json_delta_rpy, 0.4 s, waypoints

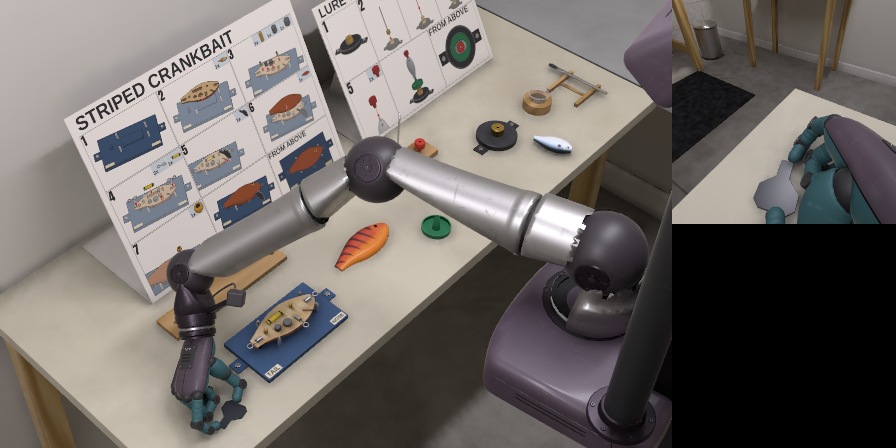R 475 344 0, -57 -8 -82, -15 99 0, 29, tips 16 16 108, 16 76 108, 6 44 65, -10 41 58, -21 40 52. Base. Camera -216 1012 1408, 41 -57 -71, -80 -59 1

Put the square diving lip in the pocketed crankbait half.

{"arm": {"position": {"x": -1.1, "y": -1.7, "z": 18.9}, "rotation": {"roll": 0.8, "pitch": -4.5, "yaw": -2.5}, "grip": 0.15, "thumb": {"thumb_x": 0.3, "thumb_y": 6.4, "thumb_z": -1.6}, "index": {"index_x": 1.0, "index_y": -7.4, "index_z": -2.7}, "middle": {"middle_x": 0.0, "middle_y": 1.0, "middle_z": -2.0}, "ring": {"ring_x": -1.0, "ring_y": 1.0, "ring_z": -1.0}, "little": {"little_x": 0.1, "little_y": 0.5, "little_z": -1.3}}, "base": {"forward": 0.2, "left": -0.1, "turn_left": 0.0}}
